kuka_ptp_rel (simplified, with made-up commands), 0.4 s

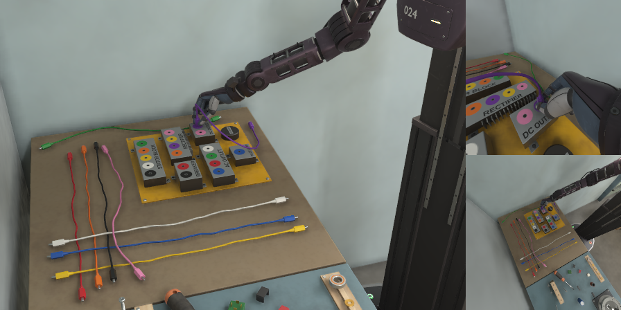R joints -21 30 22 69 31 -11 61, 329 -521 42, 61 16 -77, 29 -96 4, 0, tips 13 34 103, 13 52 105, 6 38 52, -8 36 47, -18 35 43. Torso joints 851. Base. Camera 952 707 829, -43 -72 -55, -86 52 -1

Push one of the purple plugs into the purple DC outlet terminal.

PTP_REL {A1 0.56, A2 17.12, A3 -27.12, A4 -7.57, A5 12.86, A6 16.67, A7 8.23}
GRIP(0.2)
SET_thumb({thumb_x 1.0, thumb_y -0.6, thumb_z 1.0})
